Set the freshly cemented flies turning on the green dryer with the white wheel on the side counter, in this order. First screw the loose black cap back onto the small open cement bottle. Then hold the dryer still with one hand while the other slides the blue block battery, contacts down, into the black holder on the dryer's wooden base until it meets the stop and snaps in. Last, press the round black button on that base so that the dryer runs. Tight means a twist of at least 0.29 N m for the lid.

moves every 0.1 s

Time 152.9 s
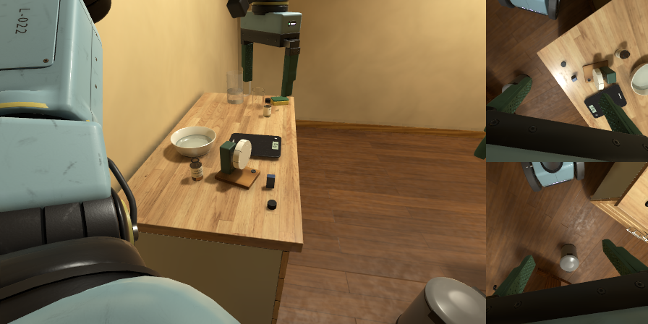C536 R577535291500600500441500581110e591494219 L514539371500600499441501581110e446492339

hold
R500502500 L500502500
R500508500e500508500 L500508500e500508500
R500515500e500516500 L500515500e500516500
R500521500e500521500 L500522500e500521500
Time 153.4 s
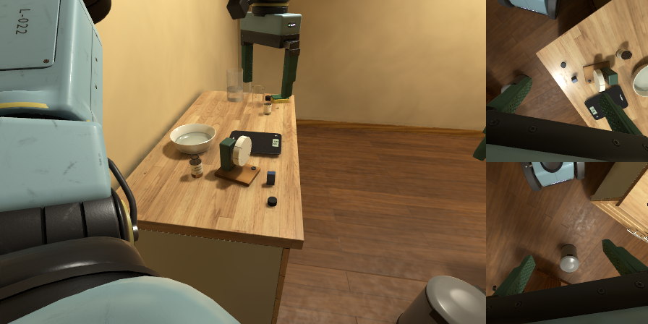C536 R577535291500600500441500581110e591494219 L514539371500600499441501581110e446493339

R500525500e501523500 L500526500e499522501
R500526500e502523500 L500525500e499523501
R500522500e501521500 L500521500e500521501
R500520500e500519500 L500520500e500520500
R500519500e500520500 L500520500e500520500
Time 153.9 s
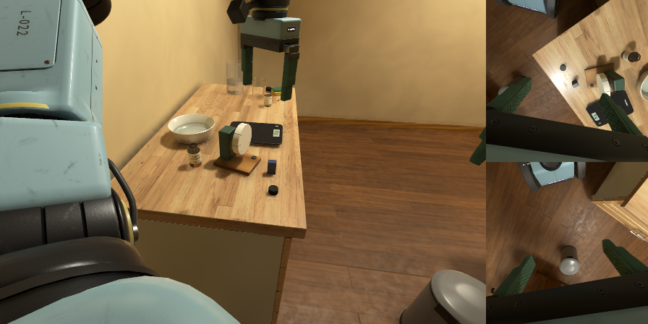C536 R577537291500600500441500581110e592494219 L514541371500600499441501581110e446492339

R500519500e499519500 L500519500e500520500
R500519500e499520500 L500519500e500520499
R500521500e500521500 L500520500e500521499
R500521500e500522500 L500521500e500521500
R500517500e499519500 L500517500e501519499
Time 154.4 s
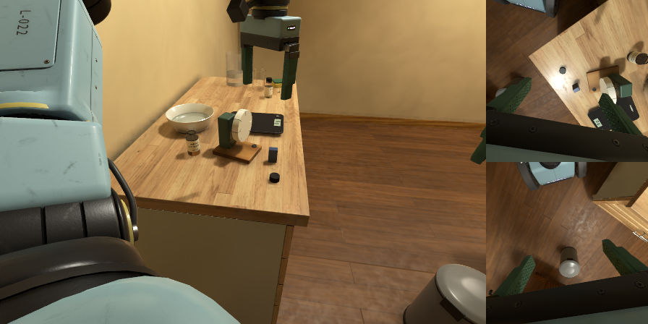C536 R577536291500600501441500581110e591493219 L514540371500600499441501581110e446492339

R500509500e498513500 L500510500e501514499
hold
R500500500
hold
hold
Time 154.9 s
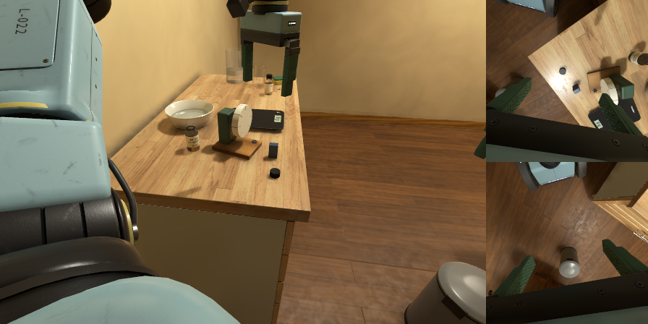C536 R577534291500600501441500581110e591494219 L514538371500600499441501581110e446492339

hold
hold
L499500501
L496499503500499500500
L492498505501497499500
L489496508502496499500e492500497
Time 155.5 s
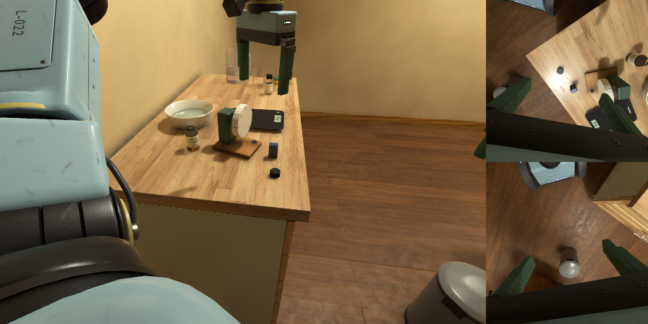C536 R577535291500600500441500581110e591494219 L512538372501600500439501579110e445493339

L486495510502495499500e491499496
L483495511502494499500e489499496
L479495512502493499500e486501496
L476495514502492499500e485502495
L473496515502491498500e483504495
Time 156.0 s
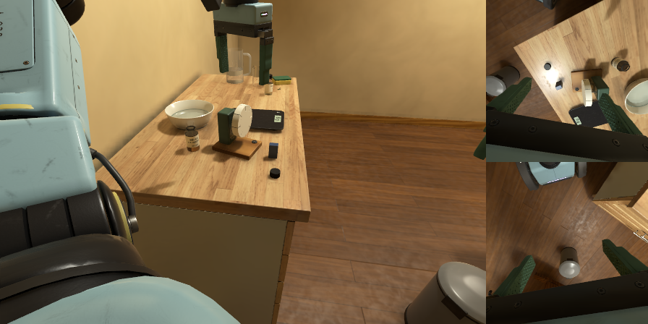C536 R577535291500600501441500581110e591494219 L501535379503600504429499571110e438493336

L471496516501490498500e482505494
L468497516501490498500e481506494
L465499515501490498500e479508493
L464501514501489497500e478511494
L463504514500488497500e479513494
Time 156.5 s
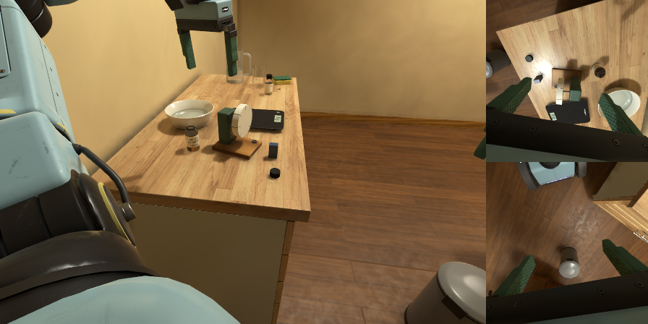C536 R577534291500600501441500581110e591494219 L483534387507599507417502555110e427498333

L463507514500488497500e480514495
L463510512499489497500e481516496
L464512511498489497500
L466516510498489497500
L469519509497490498500e485521497
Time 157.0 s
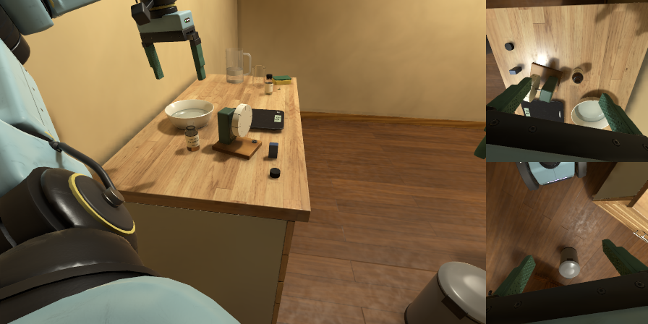C536 R577534291500600501441500581110e591494219 L463541394512599506407509537110e417507331

L472522507496490498500e488522500
L476524506496491497500e489524501
L481526506496492497500e492524502
L485527506496493498500e496524505
L490527505496494499500e497524504
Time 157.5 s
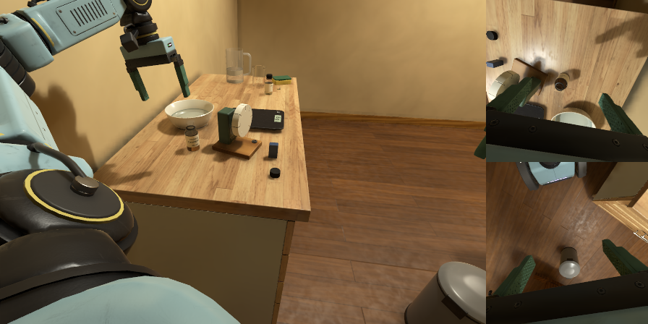C536 R577534291500600501441500581110e591494219 L453553397516599501404516522110e412520332

L494525504496495499500e500522506
L498524504495496499500e504521508
L501523505496497500500e506518509
L505521506497498500500e506517508
L507517506497498501500e509516510
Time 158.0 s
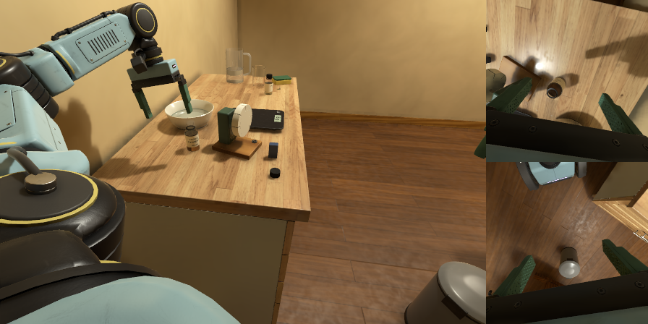C536 R577534291500600501441500581110e591494219 L452567399518598494403519514110e414531335

L509514506e510512511
L510512506498499502500e510509509
L510509506499499503500e511506509
L510506506500500503500e511504509
L511502506500500503500
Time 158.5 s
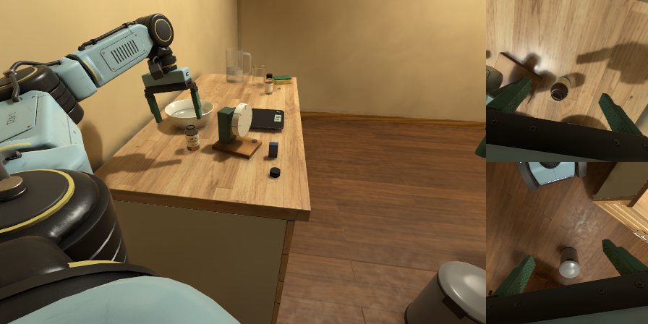C536 R577534291500600500441500581110e591494219 L457571403514599492402515512110e420534340

L510500507500500503500
L509498507501500503500
L507496507502499504500
L506494506502499504500e510496505
L505493506502499503500e509496505
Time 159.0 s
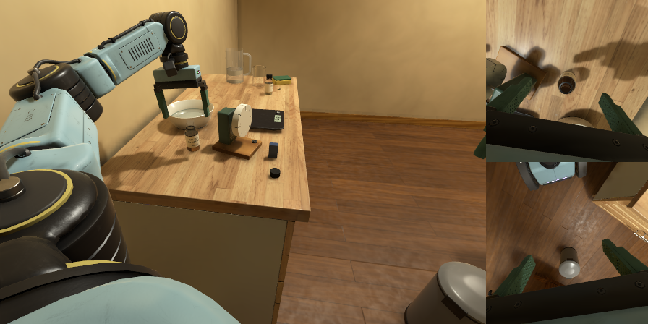C536 R577535291500600501441500581110e591494219 L462570406507600494401508511110e426535344

L504492506502499503500e508497504
Re499500500 L503492506502499503500e506493503
L502492505502500503500e506492502
L501490505503499503500e505491502
L500489505503499503500e504492500
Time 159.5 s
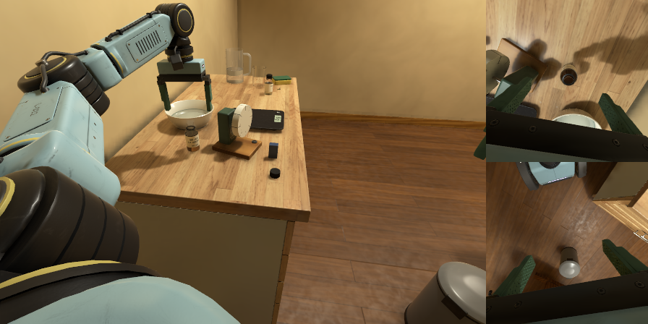C536 R577535291500600501441500581110e591494219 L463566409502600498401503510110e429532346

L500493504502499502500e503494501
L499496503501499502500e503497501
L500496502e503497501
Le501498500
hold
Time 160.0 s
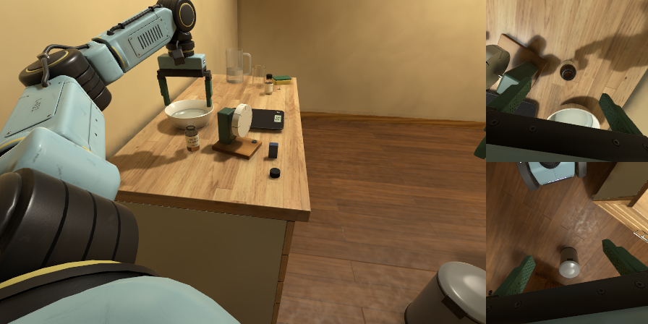C536 R577534291500600500441500581110e591494219 L463564410500600500400500509110e430530346

hold
hold
hold
L500510500501500500460
L499522500
L499530499
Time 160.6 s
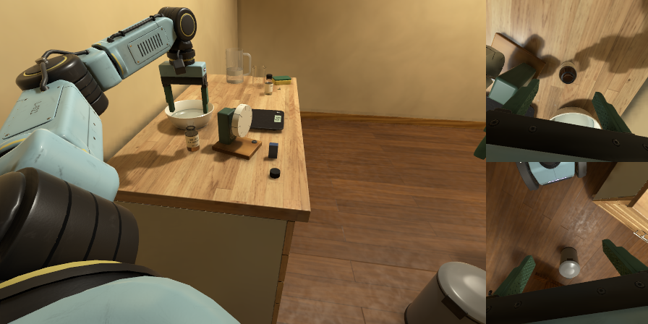C536 R577535291500600501441500581110e591494219 L463570410500600500400500509080e429531346

L500533499
L500535499
L500534500
L500528500
L500521500
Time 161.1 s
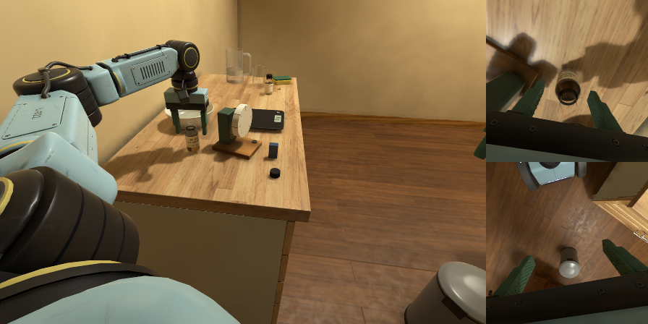C536 R577535291500600501441500581110e591494219 L462587409500600500400500509070e426535344

L500511500
hold
L500500500
hold
L500500500499500500460
L500500500499500500460
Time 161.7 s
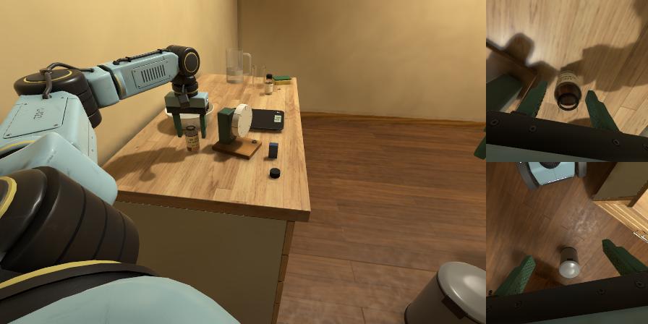C536 R577535291500600501441500581110e591494219 L462589409500600500400500509056e426536344

L500500500500500500460
L500500500500500500460
L500500500500500500490
L500500500500500500490
L500500500500500500490
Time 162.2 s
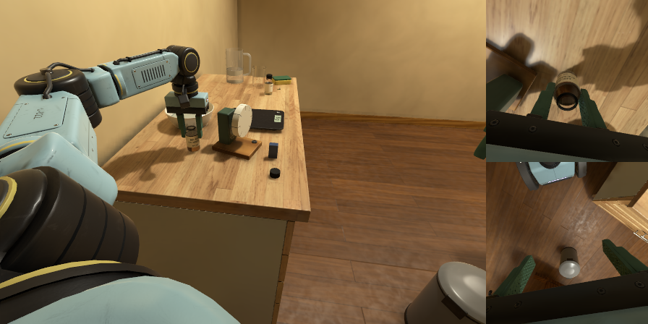C536 R577535291500600501441500581110e591494219 L462589409500600500400500509039e426536344

hold
hold
hold
hold
R490507507503501504464 L502487498500501500500
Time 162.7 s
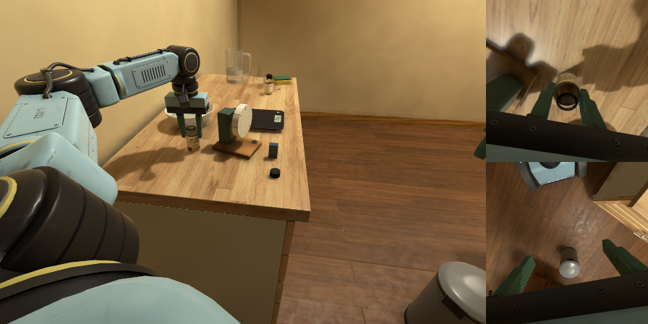C536 R576535292500600501441499581110e591494219 L462588409500600500400500509039e426536344

R479516516506503509500 L505472496500503500500
R468524524510505514500 L512459491501508500500
R460528529512506518500 L519452485500512500500
R454529532513508521500 L525450479500515501500
R451528534514510523500 L531453475500517501500
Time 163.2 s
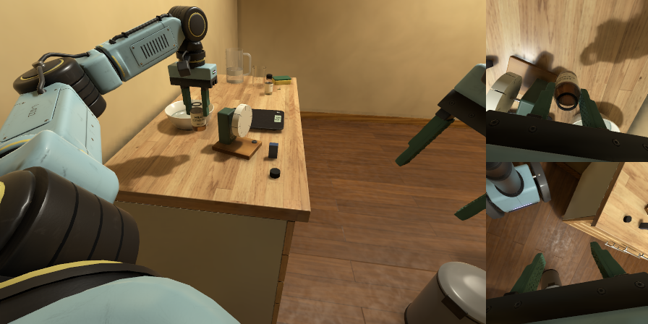C536 R556548306471593522456467584074e595505223 L472565402500600500404500529039e428533345

R451525532513512525500e509531507 L538464469500518500500
R453520529511514526500 L544476465500518500500e511488504
R457517526509516527500 L548488462500518500500e513487505
R462514524508517527500 L549496461499517500500e514488505
R468511521506519526500 L550500460499516500500e518488506
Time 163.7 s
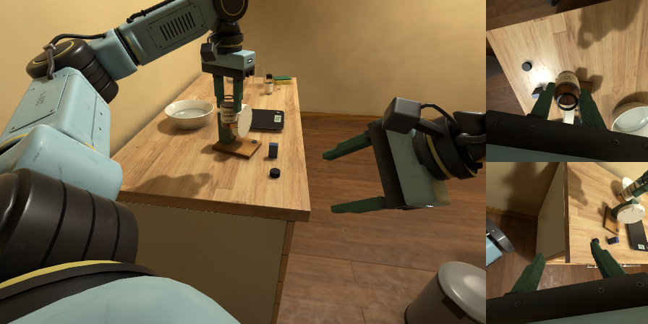C536 R534558321443566549503442581074e598521227 L496556383500600501418500558039e434527347

R472509519505520526500 L551501460499517500500
R479509517503520526500 L549504461500517500500
R484510515502521526500 L549509462500517500500
R489509511501521524500 L543519467499517500500
R494509508500520521500e470448514 L536528471499516499500
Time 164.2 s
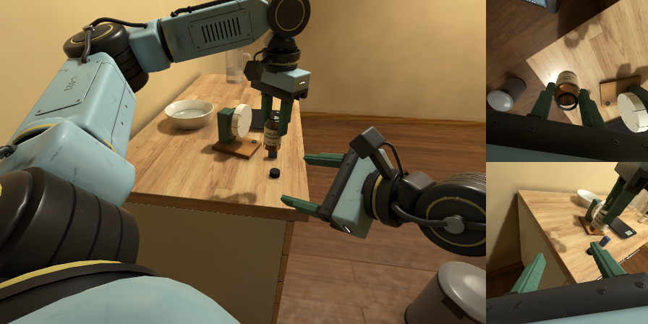C536 R524563329441538571552451570074e595519230 L519560365499600501438499578039e447521351

R503511507499522521500 L530537475499515499500e520500504
R509514506499524522500 L528545479499515500500
R514518502499525522500 L523545483500513500500
R516521499497527519500e496514510 L515538488500509500500
R517524496496527517500e505527507 L508529493500505499500
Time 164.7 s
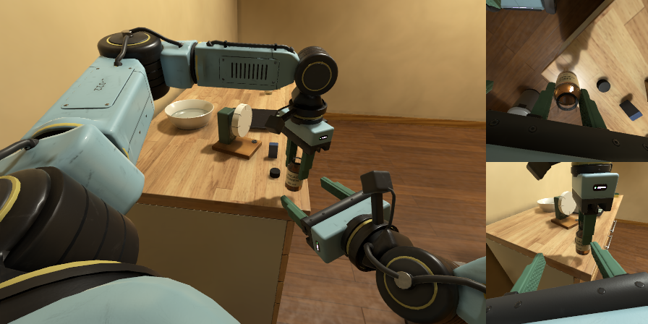C536 R529571330466522591590481538074e585511236 L532581354499600500458499591039e457524353

R518525496497525515500e507533506 L504523497500503499500
R514522503498519512500e507538505 L502515499
R506515512499511507500e500531507 L500506500
R502508513500505503500e497518506 L500501500
R500503506
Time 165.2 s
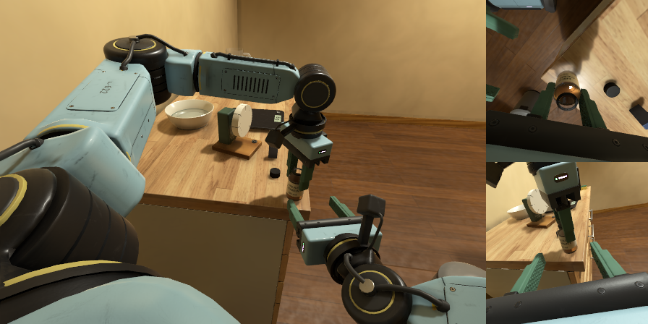C536 R535581333490521597599500511074e587527239 L533588354500600500460500592039e458526354

R500501501
R500500500
L500499500499500500531
L500500500
L500500500
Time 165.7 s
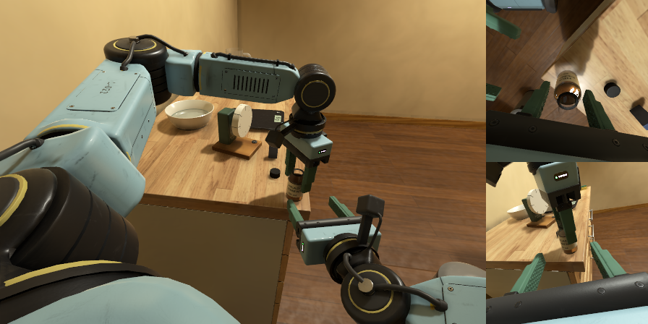C536 R535581333490521597599500511074e587528240 L533588354500600499460501592062e458526354

hold
hold
hold
hold
L500492500
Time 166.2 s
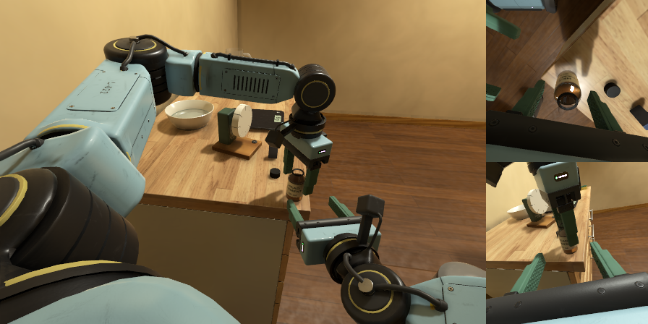C536 R535581333489521597599500511074e587527240 L533588354500600499460501592070e458526354

L499479500
L498467503501494500500
L497462508500486500500
R499503507e499510502 L495470514500476500500
R498508519e497521504 L493486518500468500500e495493498
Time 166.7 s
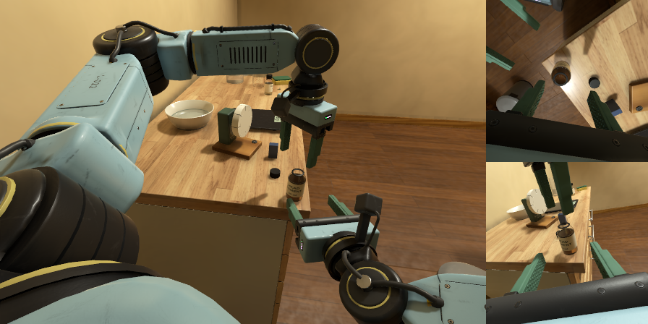C536 R534582336490521597599500511074e587529240 L531572358500600500438500579070e457522353

R497511524e495526506 L491498521500463500500
R497510523e493525506 L491500521500462500500e496498499
R497507516e495519504 L492501521500462499500e495503500
R499503507 L493501520500462499500e496504500
L493504519500463500500e497503500
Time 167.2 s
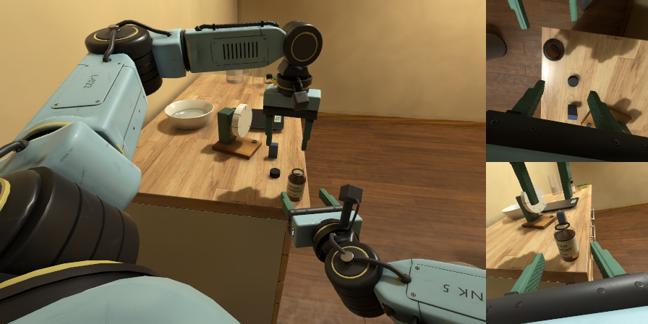C536 R533585344490521597599500511074e585539242 L527573369500600500402500519070e454521352

L493507517500463500500e497503500
L494513515500464499500e496503500
L495519512500466499500
L497523508500474500500
L499524504500486500500
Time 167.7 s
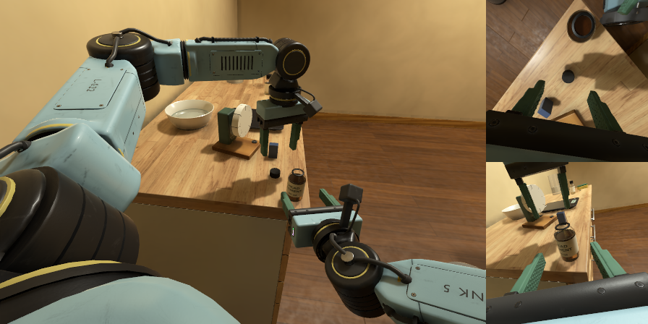C536 R533585344490521597599500511074e585539242 L524582375500600499407500463070e453524353

L500518502500494500500
hold
L500501500
hold
L500500500500501500488
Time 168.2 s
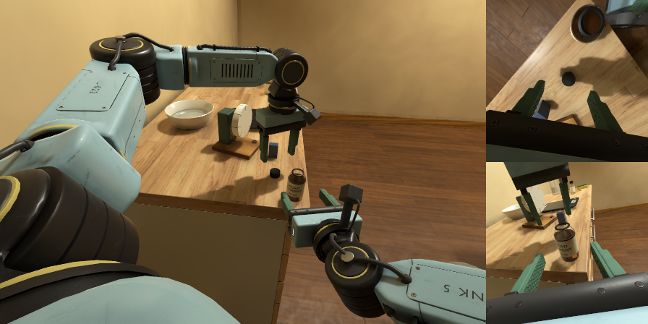C536 R533585344490521597599500511074e585539242 L524585376500600500408500460070e453525353

R499498506 L499506500
R498496514 L498515499
R496497522e488506508 L498523499
R496502527e486518508 L498528500
R497506526e485523508 L499527500
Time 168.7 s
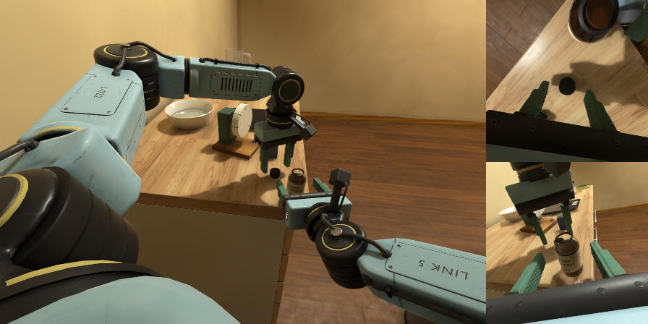C536 R532585354490521597599500511074e580543245 L523596376500600500408499461058e453528353

R498506521e488520504 L500521500
R499505512e492514503 L500513500
R499502504 L500505500
hold
hold
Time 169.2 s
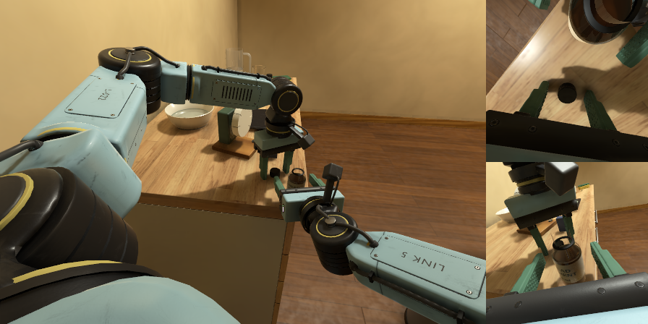C536 R531586358489521597599500511074e576548247 L523600376500600500408499461058e453530354

R501500500500500500460 L500501500500500500460
R501500500500500500460 L500501500500500500460
R500500501500500500460 L500501500501500499460
R500500501500500500460 L499501500501500500460
R500500500500500500460 L500501500500500500500
